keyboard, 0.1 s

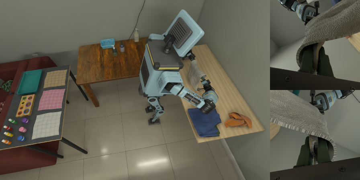R 658 1186 943, -15 -3 99, -65 -75 -12, 10. L 627 1191 1132, 15 -3 -99, 64 76 8, 9. Base. Camera 2207, -3 83 55, 100 4 0

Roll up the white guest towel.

R> d2 j3 x4 L> d2 r1 w1 j3 x4
